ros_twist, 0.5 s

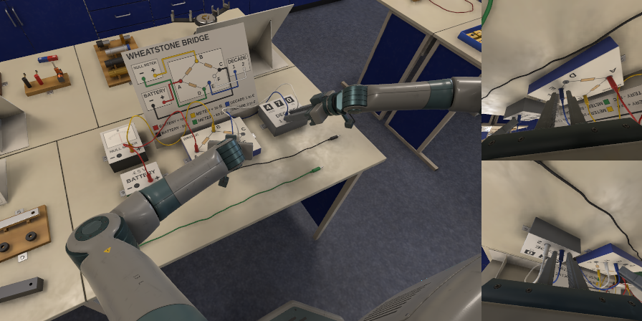R 739 -271 84, 64 31 -71, -43 90 0, 24. L 721 -27 67, 61 -36 -71, 51 86 0, 24. Base. Camera 171 249 828, 51 -29 -81, -46 -89 3

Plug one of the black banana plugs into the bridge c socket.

right_twist: {linear: {x: -0.118, y: -0.064, z: 0.112}, angular: {x: -0.31, y: 0.22, z: 0.18}}
right_gripper: {position: 0.024}
left_twist: {linear: {x: -0.106, y: 0.080, z: 0.118}, angular: {x: 0.34, y: 0.16, z: -0.21}}
left_gripper: {position: 0.024}
cmd_vel: {linear: {x: 0.000, y: 0.000}, angular: {z: 0.000}}
